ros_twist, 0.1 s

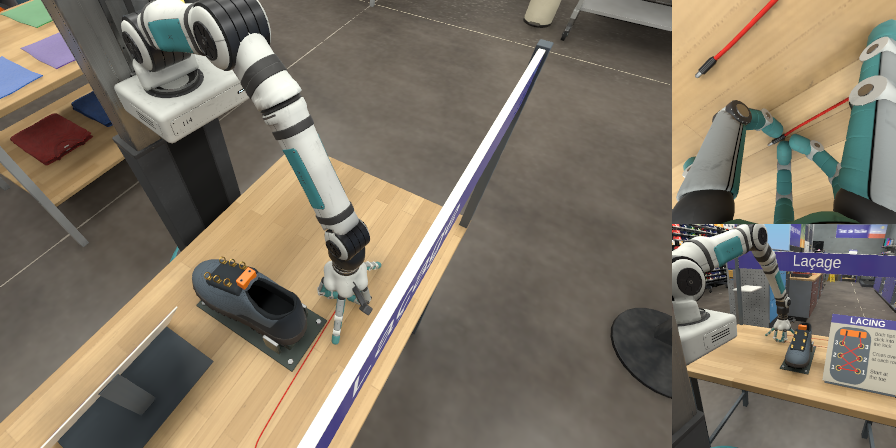R 658 -45 1, 0 0 -100, -98 -20 0, 14, tips 0 -16 133, 112 -37 130, 8 12 133, -8 12 133, -112 -37 130. Base. Camera 915 -379 849, -39 46 -80, 76 65 0

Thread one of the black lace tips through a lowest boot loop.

twist: {linear: {x: -0.001, y: -0.001, z: -0.004}, angular: {x: 0.00, y: 0.00, z: 0.00}}
gripper: {position: 0.014}
thumb: {thumb_x: 0.000, thumb_y: 0.000, thumb_z: 0.000}
index: {index_x: 0.000, index_y: 0.000, index_z: 0.000}
middle: {middle_x: 0.000, middle_y: 0.000, middle_z: 0.000}
ring: {ring_x: 0.000, ring_y: 0.000, ring_z: 0.000}
little: {little_x: 0.000, little_y: 0.000, little_z: 0.000}
cmd_vel: {linear: {x: 0.000, y: 0.000}, angular: {z: 0.00}}
